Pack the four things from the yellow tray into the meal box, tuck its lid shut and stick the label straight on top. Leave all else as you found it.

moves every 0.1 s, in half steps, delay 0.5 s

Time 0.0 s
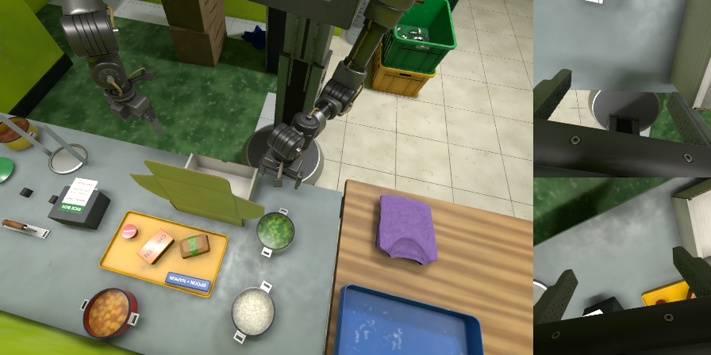C563 R410663375500600500591500458110e397569428 L517694346500600500409500542110e563659406

hold
R508500500 L504496496499500501500
R521500499 L509490489494500503500
R548500498 L520478475486500505500
R576502499 L532464461477500511500
R596502499 L544452447470500515500
R603502498 L551446440466500516500
R588502499e529504467 L549444439466500516500
R561502500e523498475 L545446443467500515500
R533500499 L536456454474500511500
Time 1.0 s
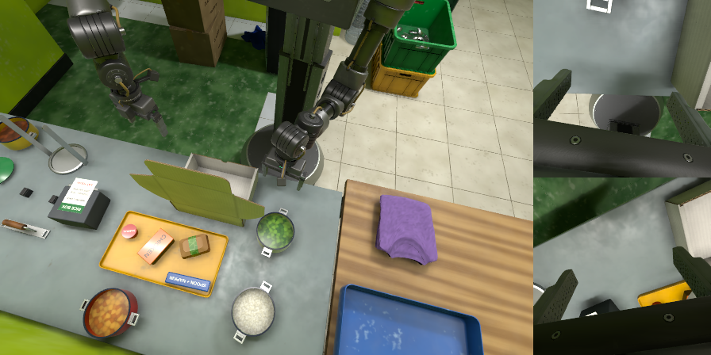C563 R416664374500600500591500458110e398570427 L519692343498600494409500542110e565659406

R511500500 L523470469481500507500
L513484482490500504500
hold
hold
hold
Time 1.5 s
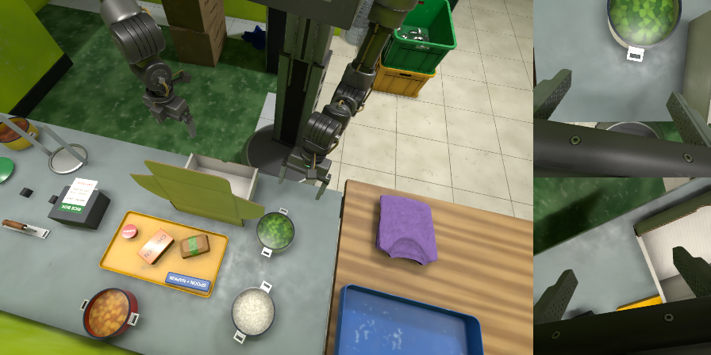C563 R436664374500600500591500458110e404571420 L531679329484593467409500542110e573662407

B500500501
B500500506
B500500515
B500500526
L504500499 B500500536
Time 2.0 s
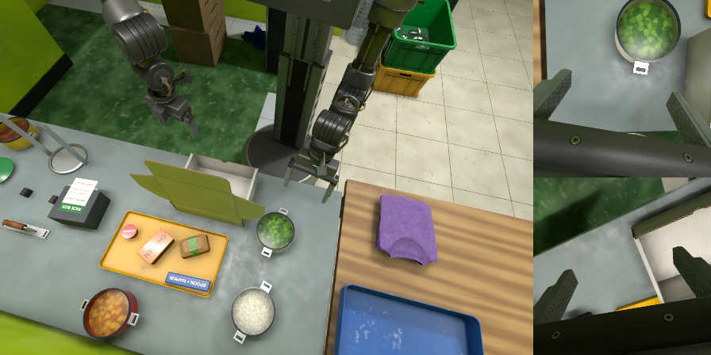C563 R437664374500600500591500458110e405571420 L533676326482591462409500542110e575662408

R504500499 L506500500 B500500546
R504500499 B500500555
B500500563
R501498499 L503500500 B500500570
L503500500 B500500575
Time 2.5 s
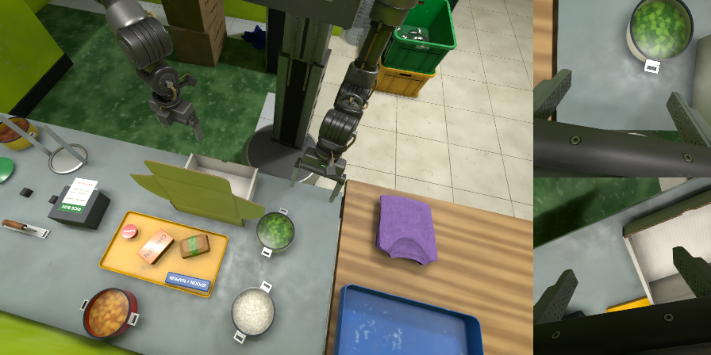C563 R442664370500600500593500462110e407571415 L540676326484591461407500538110e577662409

B500500579
R503500500 B500500583
B500500586
L501498501500498500500 B500500587
B500500586
